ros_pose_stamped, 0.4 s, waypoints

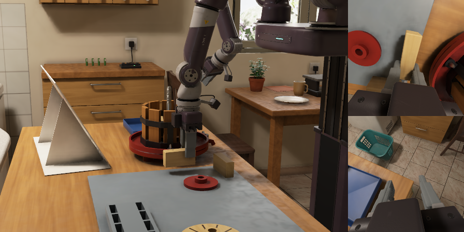R 243 -455 165, 38 -57 -73, -82 -57 1, 54. L 456 156 68, -1 0 -100, 9 -100 0, 25. Base. Camera 782 1371 465, -22 -95 -23, -97 22 1
right_pose: {position: {x: 0.2432, y: -0.4548, z: 0.1651}, orientation: {x: 0.824, y: -0.431, z: 0.325, w: 0.175}}
right_gripper: {position: 0.0540}
left_pose: {position: {x: 0.4565, y: 0.1557, z: 0.0684}, orientation: {x: 0.999, y: 0.044, z: -0.004, w: 0.001}}
left_gripper: {position: 0.0252}
base: {forward: 0.0000, left: 0.0000, turn_left: 0.000}

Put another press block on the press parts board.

right_pose: {position: {x: 0.2429, y: -0.4554, z: 0.1649}, orientation: {x: 0.824, y: -0.431, z: 0.325, w: 0.175}}
left_pose: {position: {x: 0.4565, y: 0.1562, z: 0.0467}, orientation: {x: 0.999, y: 0.043, z: 0.000, w: 0.000}}
left_gripper: {position: 0.0002}
base: {forward: 0.0000, left: 0.0001, turn_left: 0.000}
